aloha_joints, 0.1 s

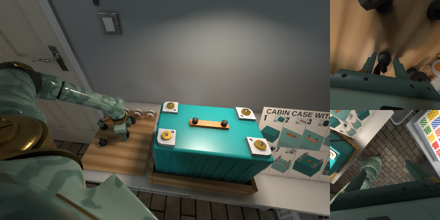R joints 117 -23 67 96 -2 159 28, 415 -390 501, 0 0 -100, 0 -100 0, 110. L joints 83 81 -119 102 89 -55 -1, 337 473 23, 0 0 -100, 69 72 0, 48. Torso joints 307. Base. Head 38 45. Camera 142 50 625, 56 43 -71, 61 -79 0
[1.445, 1.411, -2.081, 1.789, 1.559, -0.966, -0.017, 0.43, 2.035, -0.400, 1.170, 1.675, -0.033, 2.777, 0.496, 1.00, 0.307, 0.000, 0.000, 0.000, 0.662, 0.786]

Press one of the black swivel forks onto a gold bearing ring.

[1.445, 1.413, -2.080, 1.792, 1.559, -0.969, -0.015, 0.11, 2.035, -0.400, 1.170, 1.675, -0.033, 2.777, 0.496, 1.00, 0.307, 0.000, 0.000, 0.000, 0.662, 0.786]
